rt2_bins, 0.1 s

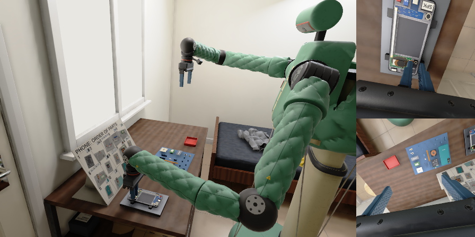R 681 82 504, 0 0 -100, 0 100 0, 110. L 701 575 56, 0 0 -100, -14 99 0, 14. Camera 262 1160 720, 36 -86 -36, -91 -41 6

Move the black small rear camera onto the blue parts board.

0 128 128 128 128 128 128 0 128 128 127 128 128 128 223
